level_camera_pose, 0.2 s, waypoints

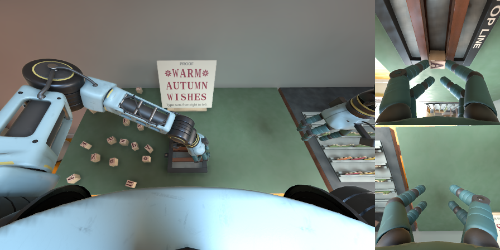R 428 387 188, 0 100 0, -100 0 0, 44, tips 19 -30 131, 19 30 131, -19 30 131, -19 -30 131. L 68 531 170, 39 92 -1, 0 1 100, 25, tips 18 20 130, 19 -22 131, -19 -13 129, -19 13 129. Base. Head 0 60. Camera 581, 0 87 50, 100 0 0
R607597297500600500400500500044t500500500i500500500m500500500r500500500 L517633292539592499500501600025t500500500i500500500m500500500r500500500 B500500500 E500500

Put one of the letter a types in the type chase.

L517634293539592499500501600010t500495499i498508498 E501500
